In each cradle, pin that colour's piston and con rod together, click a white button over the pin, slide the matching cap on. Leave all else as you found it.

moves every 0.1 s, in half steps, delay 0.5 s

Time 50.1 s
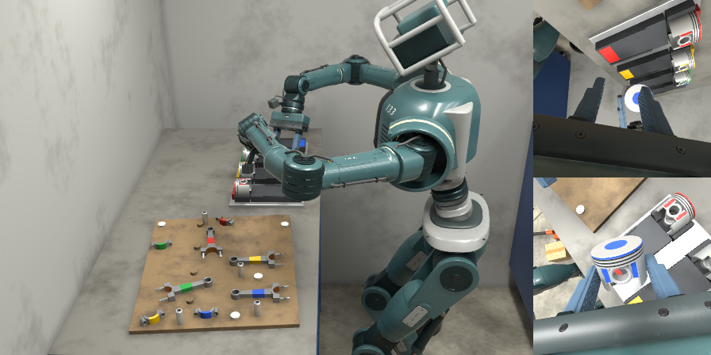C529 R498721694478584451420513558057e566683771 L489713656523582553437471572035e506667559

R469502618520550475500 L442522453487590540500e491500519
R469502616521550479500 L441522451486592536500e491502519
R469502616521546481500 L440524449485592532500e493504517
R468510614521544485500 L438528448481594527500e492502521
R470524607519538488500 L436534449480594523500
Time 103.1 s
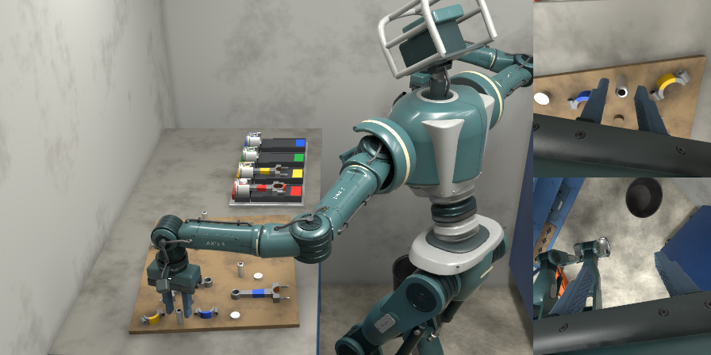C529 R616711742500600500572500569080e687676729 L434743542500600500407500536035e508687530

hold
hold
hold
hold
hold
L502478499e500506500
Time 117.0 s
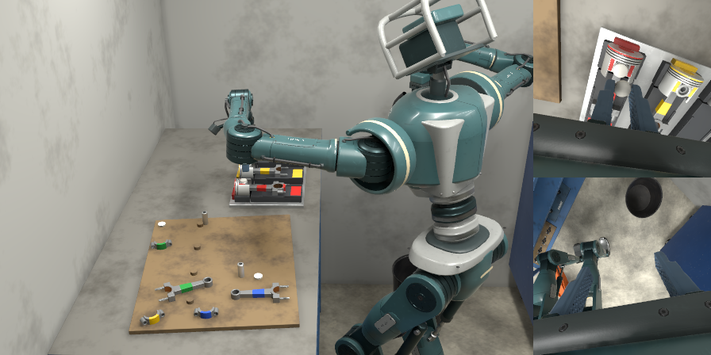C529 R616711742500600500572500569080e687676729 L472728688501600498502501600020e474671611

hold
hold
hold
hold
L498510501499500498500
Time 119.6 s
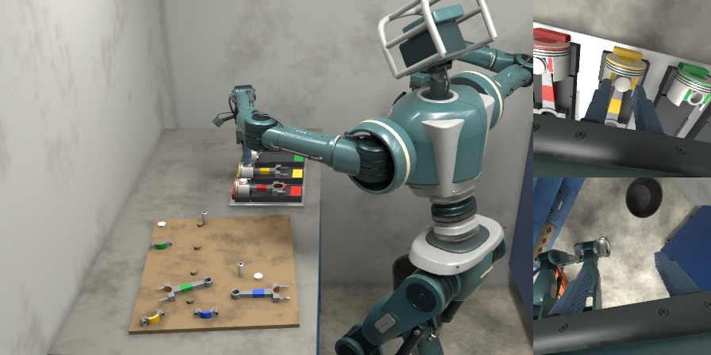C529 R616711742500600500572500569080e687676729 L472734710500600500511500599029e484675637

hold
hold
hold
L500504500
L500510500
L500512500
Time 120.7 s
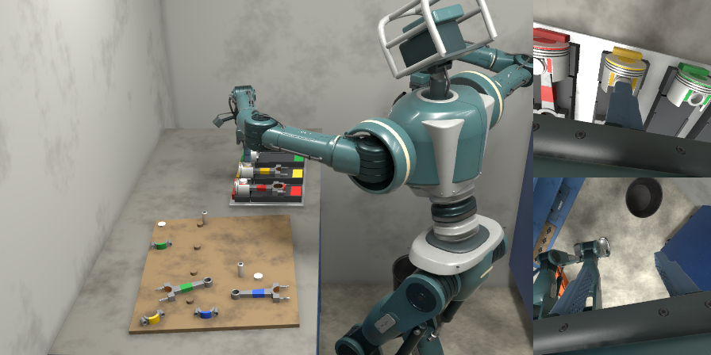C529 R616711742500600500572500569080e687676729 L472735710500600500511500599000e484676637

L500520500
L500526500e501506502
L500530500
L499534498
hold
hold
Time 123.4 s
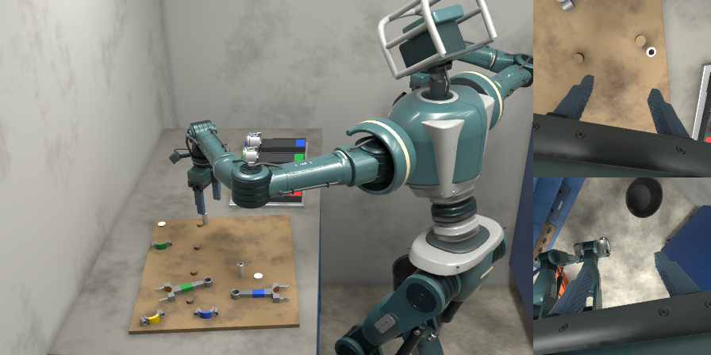C529 R616711742500600500572500569080e687676729 L445728627500600500552500586071e481675559

L459500373500522500500
L459500373500522500500
L459502374498520501500
L459504374498518501500
L458508377500518500500
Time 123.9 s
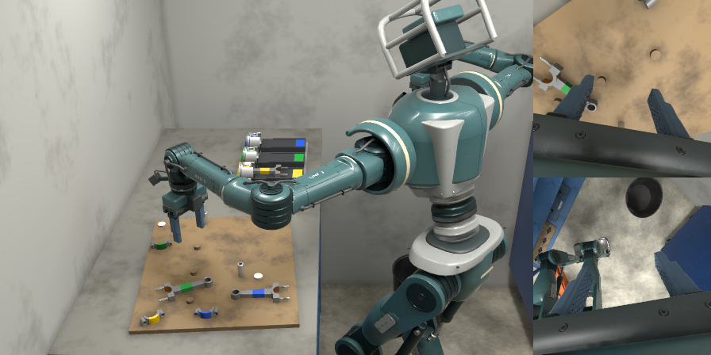C529 R616711742500600500572500569080e687676729 L435728598500600500567500574071e489677546

L462522390500514500500
L468536409498510501500
L480542443499506502500
L491540478
L497526497
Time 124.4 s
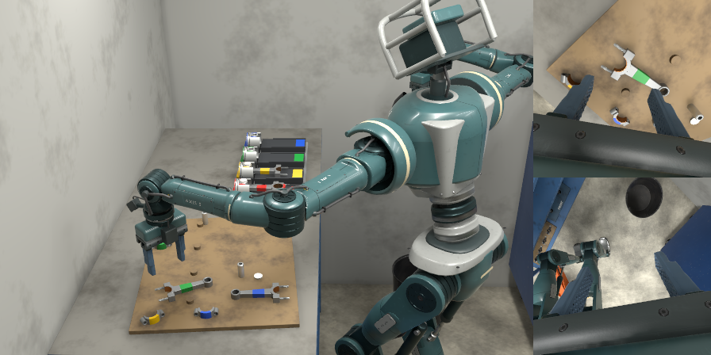C529 R616711742500600500572500569080e687676729 L424728564500600500579500561071e495677540

L499510502498500501500
hold
hold
L500514500
L500530500
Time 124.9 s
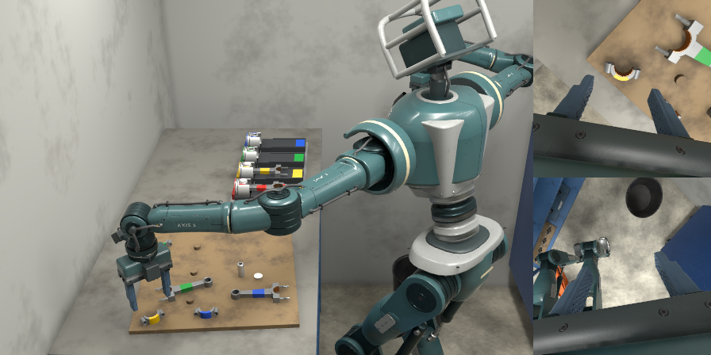C529 R616711742500600500572500569080e687676729 L418737544500600500584500554071e492677542

L498540501
L498542501
L500538500
L500532500
L500518500
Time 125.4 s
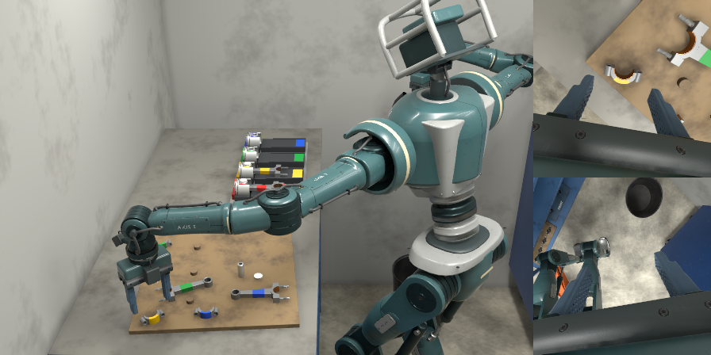C529 R616711742500600500572500569080e687676729 L418739545500600499584500554071e492677542

hold
hold
hold
L500500500500500500460
L500500500500500500460
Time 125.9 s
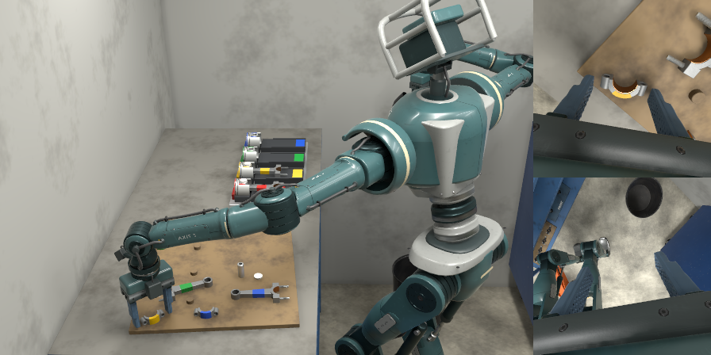C529 R616711742500600500572500569080e687676729 L418749545500600499584500554071e491678544

L500500500500500500460
L500500500500500500460
L500500500500500500490
L500500500500500500490
L500500500500500500490
hold
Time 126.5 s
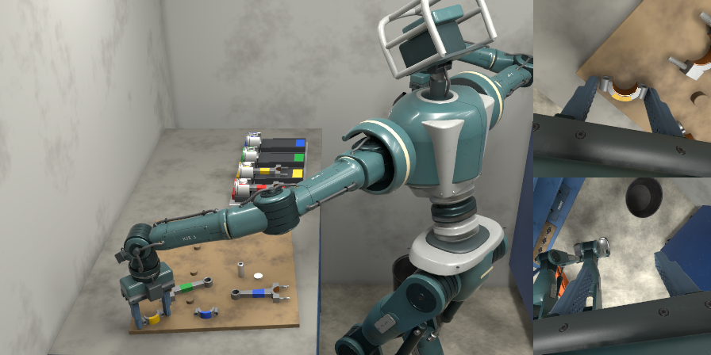C529 R616711742500600500572500569080e687676729 L418749545500600499584500554057e491678544

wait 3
L500476500
L501450504
L509420516500498500500
L521404535500496500500
L540414567500492500500
L557442596499488498500
L564470614501484498500
L569488621501484498500
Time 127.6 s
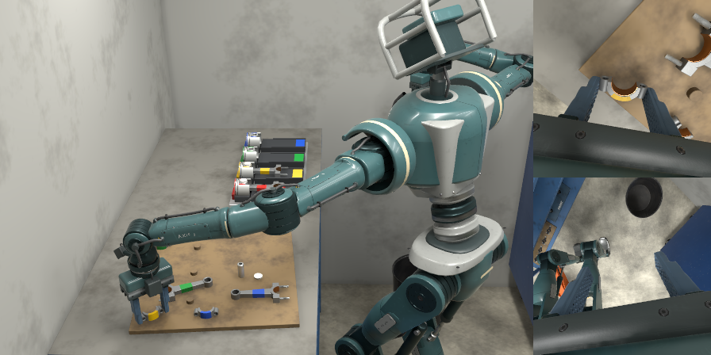C529 R616711742500600500572500569080e687676729 L418745545500600499584500554056e492678543

L571500622501482498500
L571504622501482498500
L570504625501480498500
L570502627501480498500
L572502626501478498500
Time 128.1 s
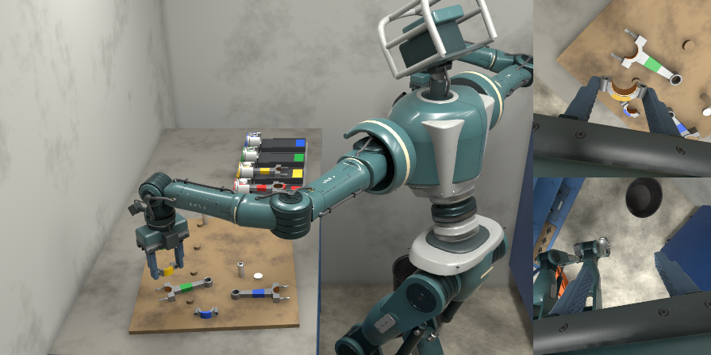C529 R616711742500600500572500569080e687676729 L428727564500600499579501561056e498676537

L572502624499478498500
L571502622500478500500
Re498500501 L569502623502478499500e450500568
L571502622501478498500e447496579
L569498623501478498500e447496594
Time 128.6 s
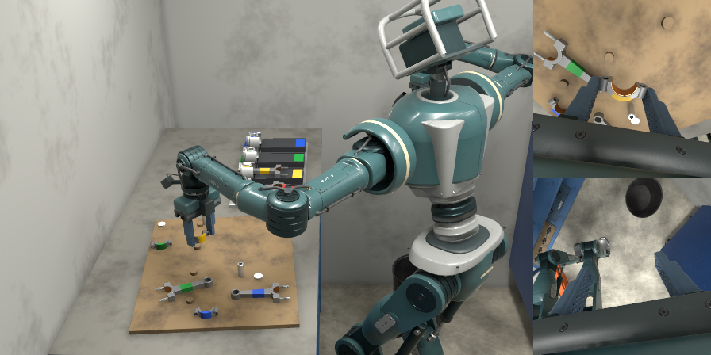C529 R616711742500600500572500569080e687676729 L446726595500600499568501574056e495676539

L571500622499478498500e452496603
L571500622500478500500
L571500621500478500500
L569500621502478499500
L569500621502478499500
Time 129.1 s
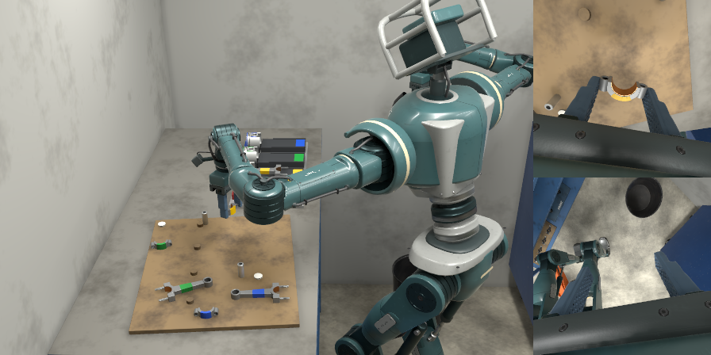C529 R616711742500600500572500569080e687676729 L464727627500600499552501586056e483676555

L571500621502480499500e498494630
L571500621500482500500
L569500623500482500500
L571506621502484499500
L567518615502486499500
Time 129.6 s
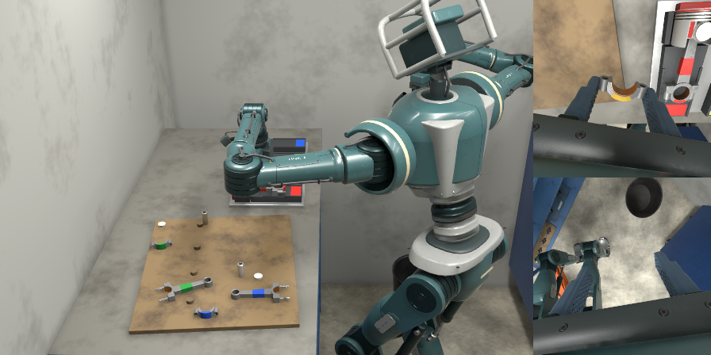C529 R616711742500600500572500569080e687676729 L482727658501600499534501594056e472676585

L555542598502488499500
L541562573500490500500e539524572
Re501494498 L522566539
L507552515502498501500
L498534501
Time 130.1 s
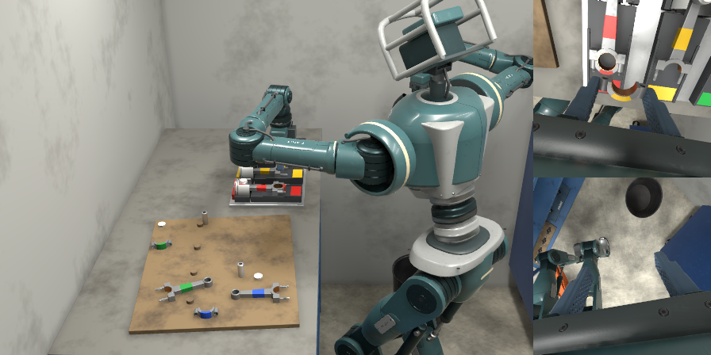C529 R616711742500600500572500569080e687677729 L501727690501600499518501598056e476676620

hold
hold
hold
L500510500
L498518501
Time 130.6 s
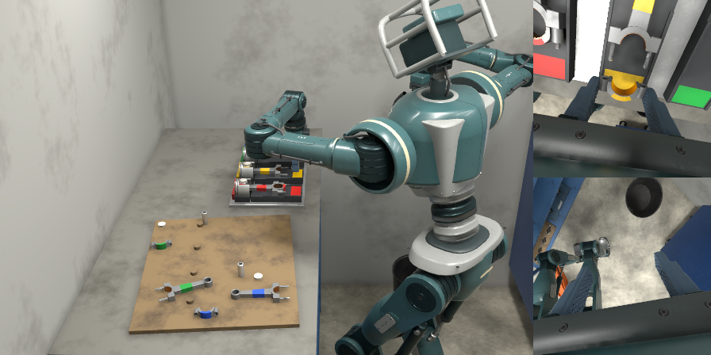C529 R616711742500600500572500569080e687676729 L510741706501600499511501599056e484682636

L490516501
L482506501
L476500503e497492497
L478500503
L478500503
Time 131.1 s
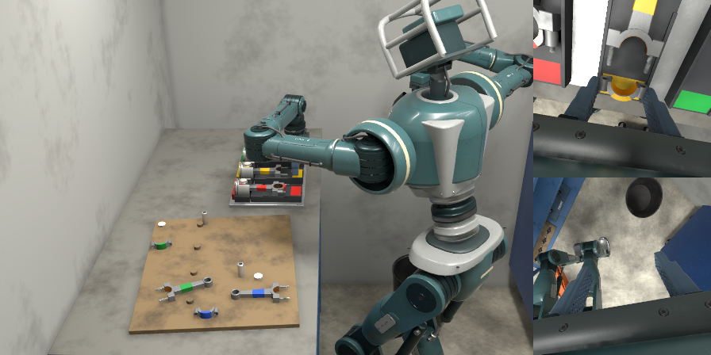C529 R616711742500600500572500569080e687676729 L510743706501600500511500599056e484683636

L477500501
L478498503
L480500502
L488500502
hold
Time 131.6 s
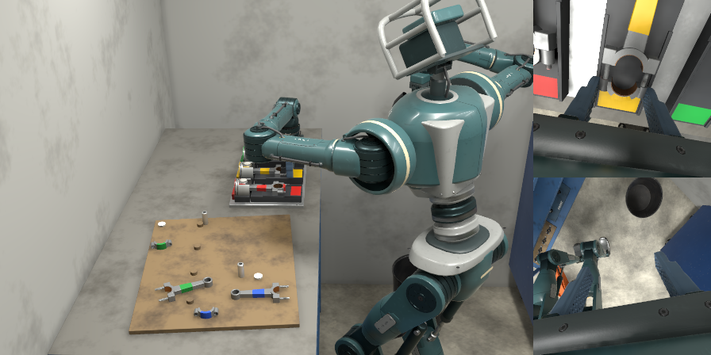C529 R616711742500600500572500569080e687676729 L505744707501600500511500599056e484683636

hold
L496500499500500500515
hold
hold
hold
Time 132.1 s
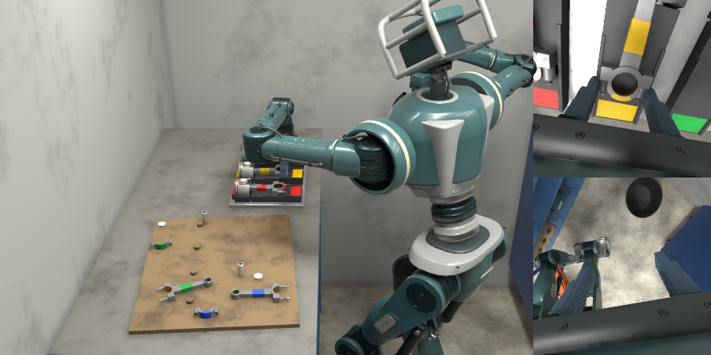C529 R616711742500600500572500569080e687676729 L501744707501600499511500599056e483683635

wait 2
L502482501
L502462501
L501440502
L499432498
L499442498
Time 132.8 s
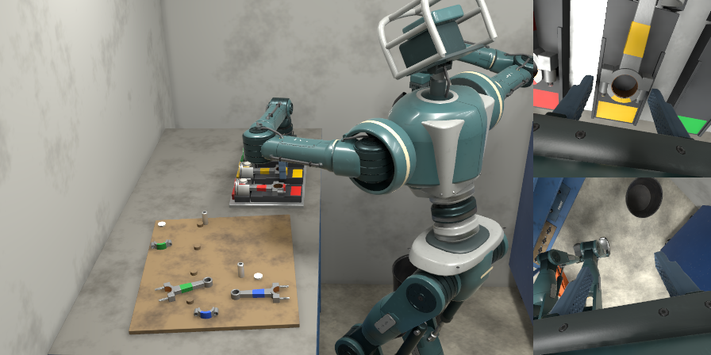C529 R616711742500600500572500569080e687676729 L500744707501600499511500599071e483683635

L500458500
L500478500
hold
hold
hold
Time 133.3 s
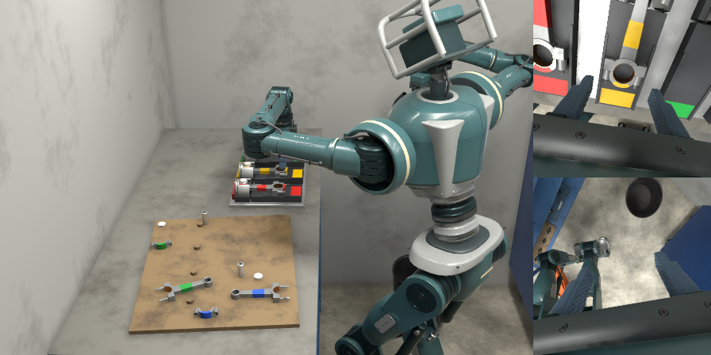C529 R616711742500600500572500569080e687676729 L500734707501600500511500599071e483679635

B501498500
B504494500
B509488500
B513482500
B517476501
L501500502 B520471501
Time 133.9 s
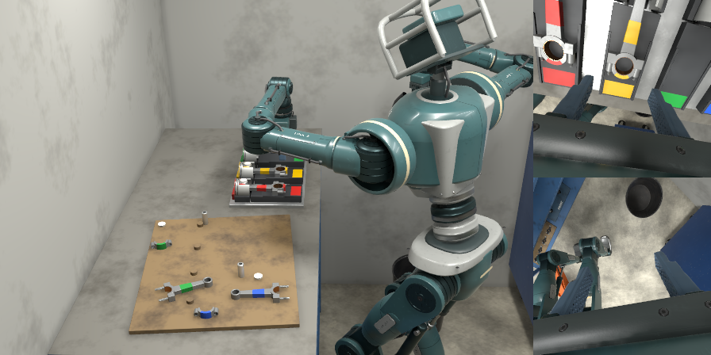C529 R616711742500600500572500569080e687676729 L500728707501600500511500599071e483676635

B523467501
B525465500
B526463500
B526463500
B525464501
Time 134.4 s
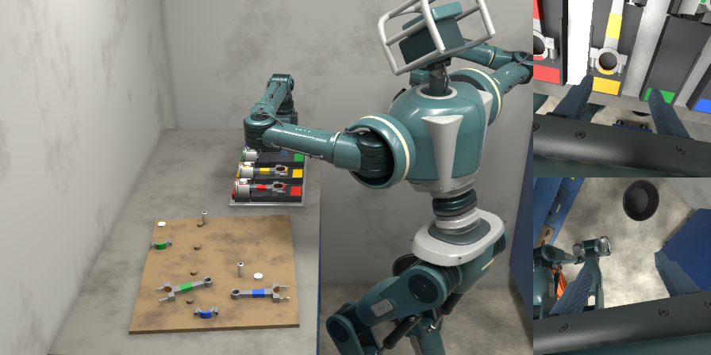C529 R618711750500600500572500569080e688676738 L502728715501600500511500599071e484676643

B523467501
B521470500
B517475500
B514480500
B510486500
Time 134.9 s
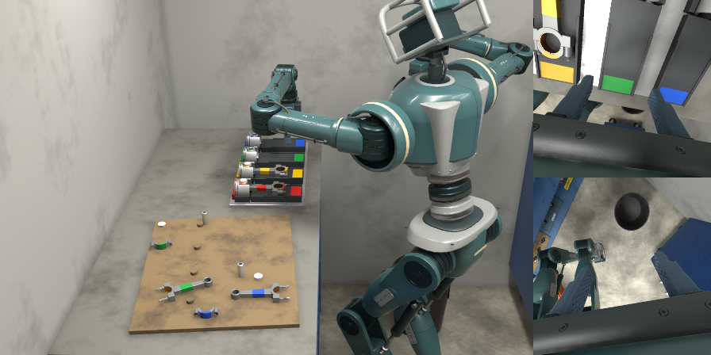C529 R622711772500600500572500569080e693676760 L506728737501600499511500599071e489676665

B506492500
hold
hold
hold
hold
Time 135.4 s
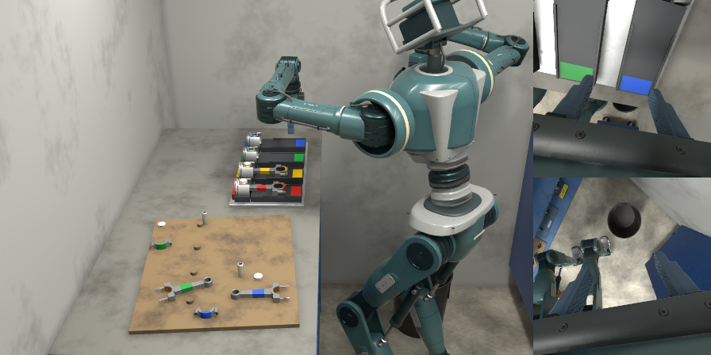C529 R626711791500600500572500569080e696676779 L510728756501600499511501599071e493676684

hold
L492500480500506500464
L481500453500512500500
L466500425500522500500
L457500402500530500500
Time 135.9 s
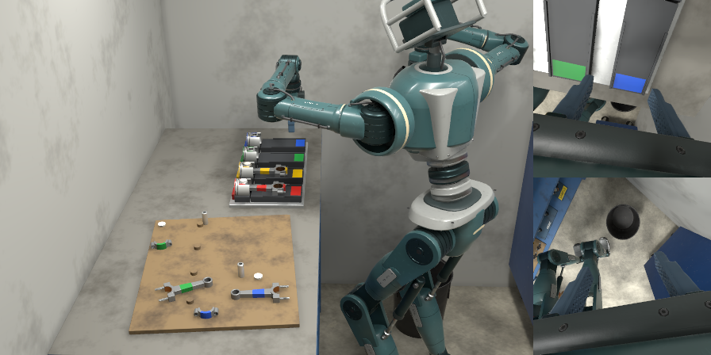C529 R626711792500600500572500569080e696676780 L510728757501600500511500599071e493676684

L451500383500538500500
L449500375500544500500e469500371
L447500374500548500500e480496368
L447500374500552500500e492496366
L446500372500556500500e505498367
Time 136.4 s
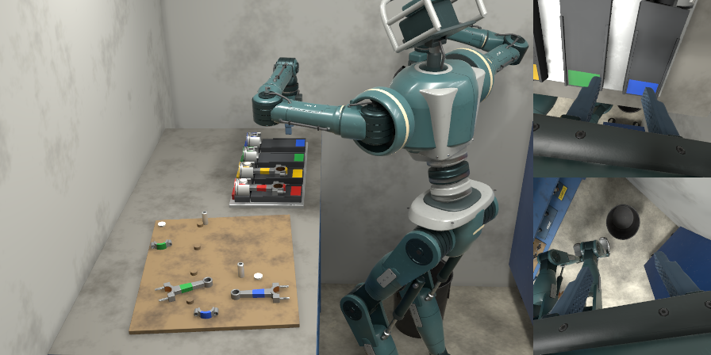C529 R626711792500600500572500569080e696676780 L505728746501600500522500598044e486677671

L446500372500558500500
L446500372498558499500
L449500374498560501500
L449500374500562500500
L446500372500564500500
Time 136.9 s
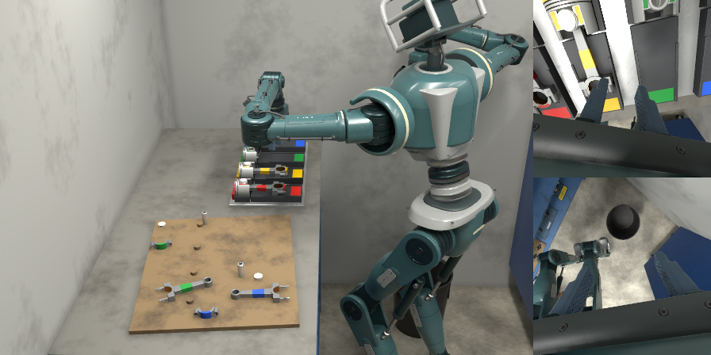C529 R626711792500600500572500569080e697676780 L492728714501600500560499580035e482677636

L446500372498564501500
L447500374498564501500
L449500374500566500500
L449500374500566500500
L449500374500564500500e556500445
